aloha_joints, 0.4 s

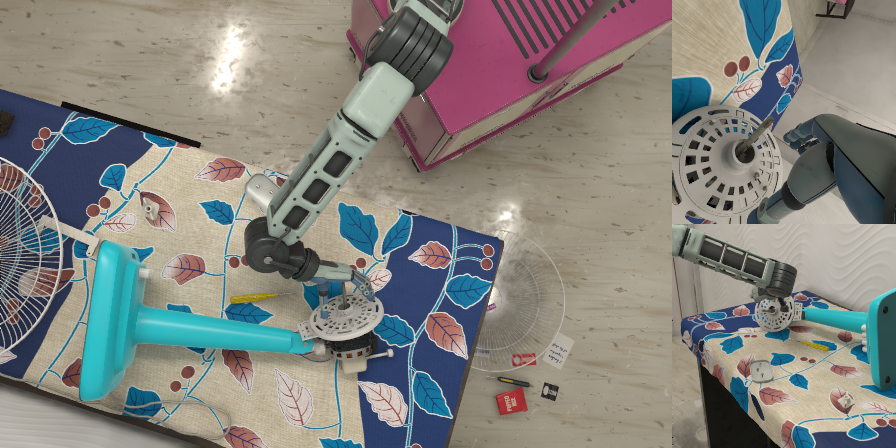R joints -48 43 -25 76 -103 -88 -22, 790 492 127, 13 89 -44, -97 3 -22, 81, tips 13 -8 104, 17 86 105, 3 86 106, -11 84 103, -23 78 90. Camera 784 449 1352, -4 -9 -100, -88 47 0
[-0.833, 0.743, -0.433, 1.319, -1.796, -1.543, -0.377, 1.00, 0.013, -0.008, 0.104, 0.017, 0.086, 0.105, 0.003, 0.086, 0.106, -0.011, 0.084, 0.103, -0.023, 0.078, 0.090]

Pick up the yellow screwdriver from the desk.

[-0.828, 0.734, -0.435, 1.326, -1.801, -1.551, -0.378, 0.88, 0.013, 0.003, 0.104, 0.018, 0.077, 0.105, 0.003, 0.079, 0.105, -0.010, 0.079, 0.102, -0.023, 0.067, 0.092]
